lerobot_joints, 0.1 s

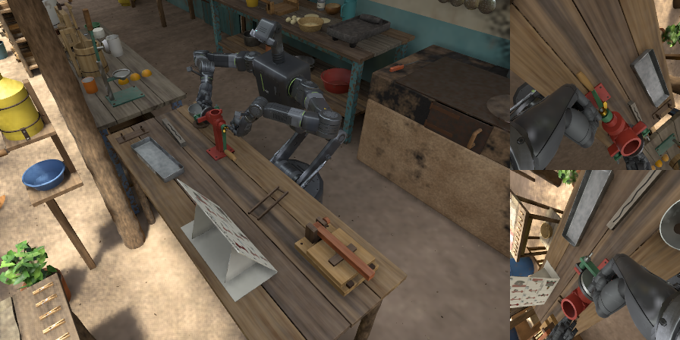R joints 92 59 -68 131 -101 61 -20, 457 -74 232, 23 94 -24, 46 -32 -83, 0, tips 21 44 80, 19 40 121, 6 44 75, -10 40 66, -22 39 60. L joints 114 66 -93 127 -77 57 -28, 441 114 211, 19 -94 -30, -21 -33 92, 0, tips 21 -44 81, 18 -44 123, 6 -44 75, -10 -40 67, -22 -39 60. Torso joints 186. Base. Camera 1101 1326 1171, -40 -62 -67, -81 58 -5
{"right_j1.pos": 92.0, "right_j2.pos": 58.7, "right_j3.pos": -68.2, "right_j4.pos": 130.9, "right_j5.pos": -100.8, "right_j6.pos": 61.2, "right_j7.pos": -19.9, "right_grip.pos": 0, "right_thumb_x.pos": 21.0, "right_thumb_y.pos": 44.1, "right_thumb_z.pos": 80.2, "right_index_x.pos": 18.7, "right_index_y.pos": 40.2, "right_index_z.pos": 120.7, "right_middle_x.pos": 6.0, "right_middle_y.pos": 43.5, "right_middle_z.pos": 74.7, "right_ring_x.pos": -9.7, "right_ring_y.pos": 40.4, "right_ring_z.pos": 65.8, "right_little_x.pos": -21.9, "right_little_y.pos": 38.5, "right_little_z.pos": 60.1, "left_j1.pos": 113.9, "left_j2.pos": 66.1, "left_j3.pos": -93.4, "left_j4.pos": 126.5, "left_j5.pos": -77.4, "left_j6.pos": 56.7, "left_j7.pos": -28.3, "left_grip.pos": 0, "left_thumb_x.pos": 20.8, "left_thumb_y.pos": -44.1, "left_thumb_z.pos": 80.5, "left_index_x.pos": 17.8, "left_index_y.pos": -44.4, "left_index_z.pos": 123.3, "left_middle_x.pos": 6.0, "left_middle_y.pos": -43.5, "left_middle_z.pos": 74.6, "left_ring_x.pos": -10.1, "left_ring_y.pos": -40.4, "left_ring_z.pos": 66.5, "left_little_x.pos": -22.5, "left_little_y.pos": -39.0, "left_little_z.pos": 59.9, "t1.pos": 185.6, "forward.pos": 0.0, "left.pos": 0.0, "turn_left.pos": 0.0}

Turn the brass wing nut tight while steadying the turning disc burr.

{"right_j1.pos": 92.1, "right_j2.pos": 58.1, "right_j3.pos": -68.3, "right_j4.pos": 130.9, "right_j5.pos": -100.9, "right_j6.pos": 61.3, "right_j7.pos": -19.6, "right_grip.pos": 0, "right_thumb_x.pos": 21.0, "right_thumb_y.pos": 44.3, "right_thumb_z.pos": 80.3, "right_index_x.pos": 17.9, "right_index_y.pos": 39.9, "right_index_z.pos": 120.9, "right_middle_x.pos": 6.0, "right_middle_y.pos": 43.5, "right_middle_z.pos": 74.6, "right_ring_x.pos": -9.7, "right_ring_y.pos": 40.4, "right_ring_z.pos": 65.7, "right_little_x.pos": -22.4, "right_little_y.pos": 38.6, "right_little_z.pos": 60.8, "left_j1.pos": 113.5, "left_j2.pos": 66.4, "left_j3.pos": -93.8, "left_j4.pos": 127.2, "left_j5.pos": -77.9, "left_j6.pos": 56.4, "left_j7.pos": -28.2, "left_grip.pos": 0, "left_thumb_x.pos": 20.7, "left_thumb_y.pos": -44.4, "left_thumb_z.pos": 80.6, "left_index_x.pos": 15.8, "left_index_y.pos": -53.4, "left_index_z.pos": 125.8, "left_middle_x.pos": 6.0, "left_middle_y.pos": -43.5, "left_middle_z.pos": 74.5, "left_ring_x.pos": -10.1, "left_ring_y.pos": -40.4, "left_ring_z.pos": 66.4, "left_little_x.pos": -22.6, "left_little_y.pos": -38.2, "left_little_z.pos": 59.4, "t1.pos": 185.4, "forward.pos": 0.0, "left.pos": 0.0, "turn_left.pos": 0.0}
